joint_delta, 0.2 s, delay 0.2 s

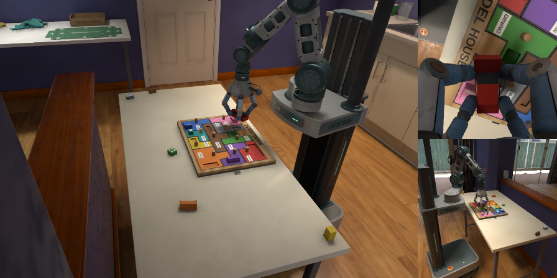R joints -49 103 10 137 0 33 -24, 326 -94 100, 0 0 -100, 86 -51 0, 49, tips 0 -33 157, 34 0 157, 0 35 157, -33 0 157. Torso joints 578. Base. Camera 991 853 729, -40 -73 -56, -88 47 3

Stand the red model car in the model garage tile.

R283514508497500497882485t500508498i485501495m500483494r516501494 T501 B500500500
